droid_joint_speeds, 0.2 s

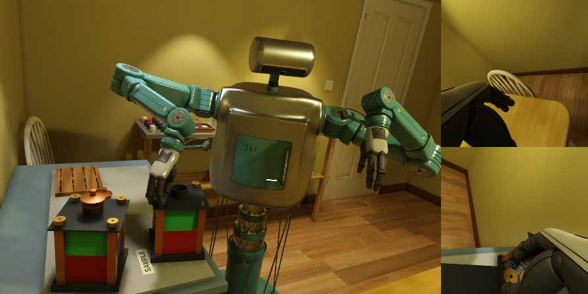R joints 123 55 -122 125 57 -70 93, 495 -251 980, 0 0 -100, 97 -25 0, 16, tips 12 31 123, 24 62 125, 6 63 125. L joints 62 65 -17 143 76 -110 58, 379 285 1100, 0 0 -100, -100 0 0, 96, tips 15 12 123, 21 -106 124, 4 -106 125. Torso joints 287. Base. Camera 1240 -11 1384, -95 -12 -29, -16 98 11

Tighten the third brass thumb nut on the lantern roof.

[-0.07, -0.19, 0.08, -0.07, 0.07, -0.36, 0.51, 0.99, 0.000, 0.000, 0.000, 0.000, 0.000, 0.000, 0.000, 0.000, 0.000, 0.00, 0.00, 0.00, 0.00, 0.00, 0.00, 0.00, 0.00, 0.000, 0.000, 0.000, 0.000, 0.000, 0.000, 0.000, 0.000, 0.000, 0.000, 0.000, 0.000, 0.00]
